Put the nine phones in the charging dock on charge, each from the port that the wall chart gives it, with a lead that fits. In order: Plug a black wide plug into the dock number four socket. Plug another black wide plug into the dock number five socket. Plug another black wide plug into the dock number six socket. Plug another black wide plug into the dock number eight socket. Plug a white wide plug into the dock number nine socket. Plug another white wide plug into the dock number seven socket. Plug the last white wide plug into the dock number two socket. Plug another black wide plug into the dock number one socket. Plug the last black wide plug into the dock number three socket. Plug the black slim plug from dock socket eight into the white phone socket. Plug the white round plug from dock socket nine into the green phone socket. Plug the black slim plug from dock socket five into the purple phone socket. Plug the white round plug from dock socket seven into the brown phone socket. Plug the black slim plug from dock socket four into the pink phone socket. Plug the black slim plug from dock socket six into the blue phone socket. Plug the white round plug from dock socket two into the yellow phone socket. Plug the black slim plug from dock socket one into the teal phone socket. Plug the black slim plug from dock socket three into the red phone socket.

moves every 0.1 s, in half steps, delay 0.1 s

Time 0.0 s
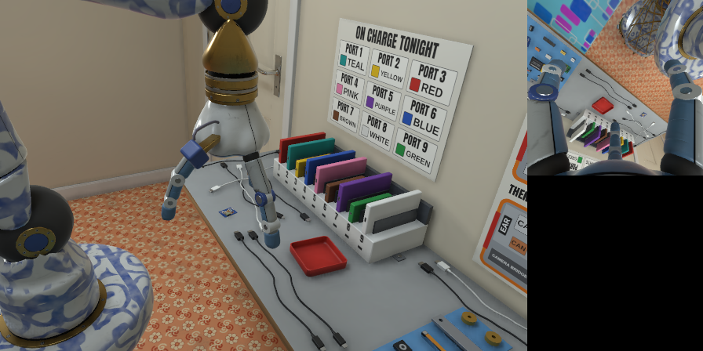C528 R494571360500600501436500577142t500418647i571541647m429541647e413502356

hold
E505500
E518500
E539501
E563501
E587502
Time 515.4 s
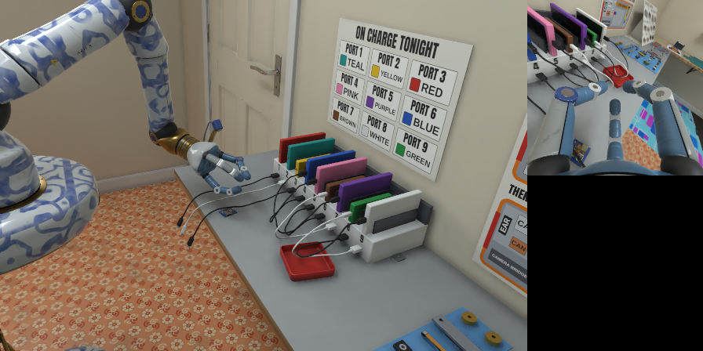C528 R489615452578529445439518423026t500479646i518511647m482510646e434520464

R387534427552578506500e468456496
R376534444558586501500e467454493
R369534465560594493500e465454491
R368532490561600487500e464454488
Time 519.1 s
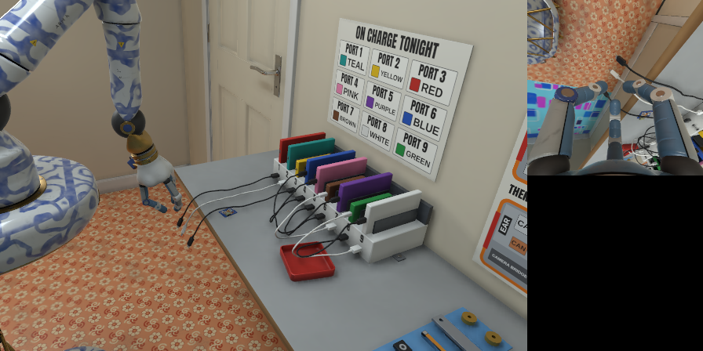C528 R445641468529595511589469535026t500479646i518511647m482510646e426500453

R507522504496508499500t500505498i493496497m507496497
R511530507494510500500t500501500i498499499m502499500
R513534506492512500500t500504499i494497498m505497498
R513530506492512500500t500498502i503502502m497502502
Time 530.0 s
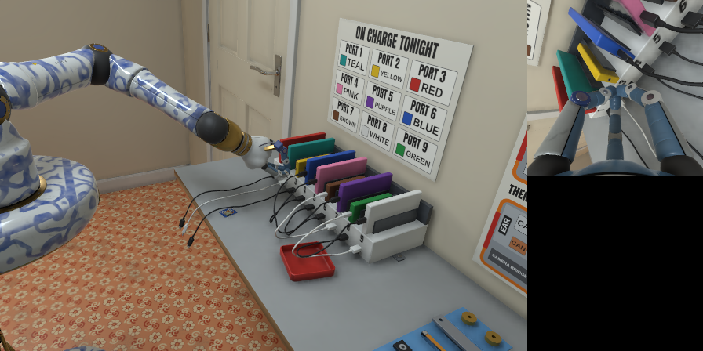C528 R521622488574558535451582470000t500495645i508505646m492505646e402556490

R489486493t500501499
R478472488
R471460486
R469454484
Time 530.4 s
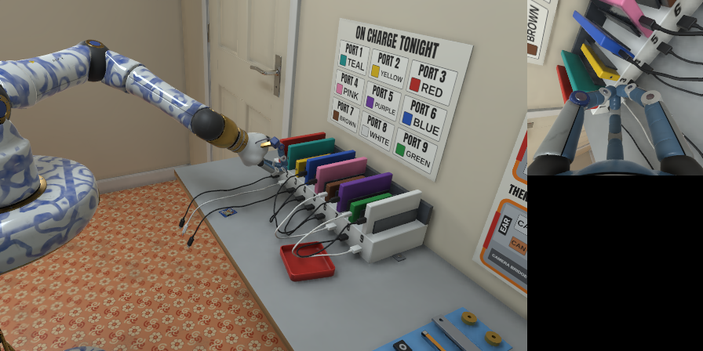C528 R517618486574558535451582470000t500494645i508505646m492505646e400554491

R471456484t500497500i500500499m500501499
R474464487t500489501i507504500m493504500
R486480492t500484501i511506501m489507501
Rt500487501i510506501m490506501e498498499
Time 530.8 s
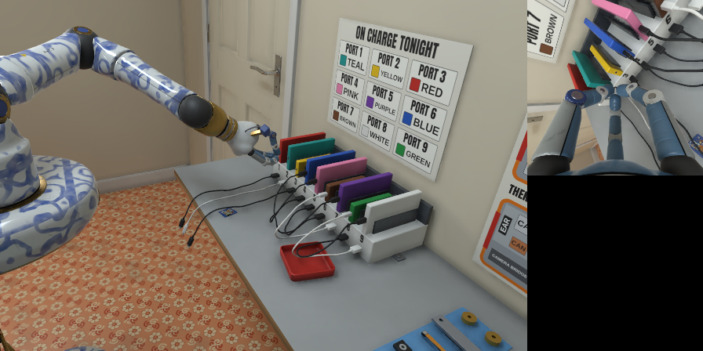C528 R512610483574557535451582470010t500487646i511507646m489507646e395547491

hold
Rt500498500i502501500m498501500
R500498500502500501500
R503496497506504502500t500501500
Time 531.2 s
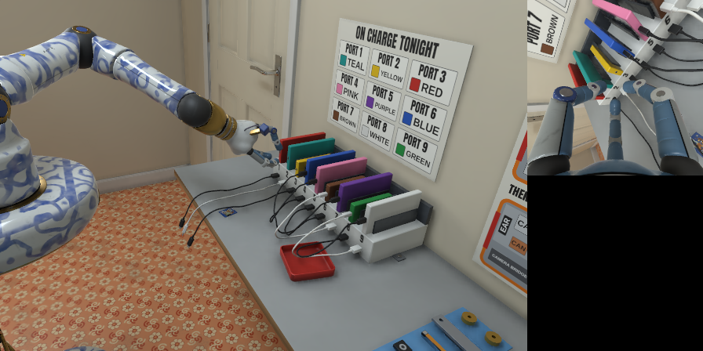C528 R512609483574558536451582470028t500478646i518511647m481511647e394547491

R505490489518516503500
R508480479536534503500
R509474465554554506500t500501500m501499500e505442489
R505474452571570513500e510420480
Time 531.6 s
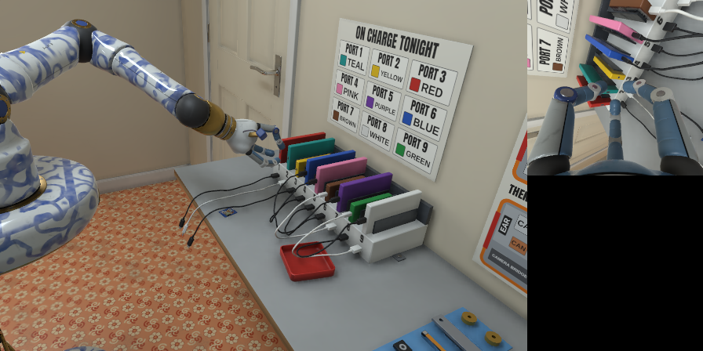C528 R513606480578553533446584495027t500478646i518511647m481511647e395543491

R492480438585584516500e510404470
R471494428595596523500e509394459
R447510428604604530500e508386448
R419528437606610536500e505384435
